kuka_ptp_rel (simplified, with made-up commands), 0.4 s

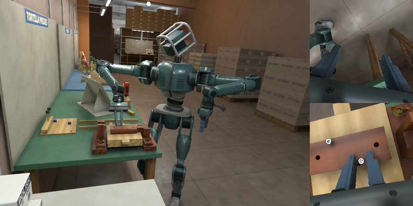R joints 102 62 -119 117 -114 41 35, 491 -211 923, 48 30 -82, 52 -85 0, 18. L joints 109 63 -113 120 -86 79 133, 391 266 953, 1 -1 -100, 98 -21 1, 68. Torso joints 394. Base. Camera 1474 273 1387, -92 -26 -29, -29 95 8

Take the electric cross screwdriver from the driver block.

R: PTP_REL {A1 4.73, A2 0.85, A3 0.88, A4 1.29, A5 5.70, A6 3.34, A7 -2.66}
L: PTP_REL {A1 2.20, A2 -15.11, A3 4.11, A4 1.07, A5 5.99, A6 -0.11, A7 -1.94}
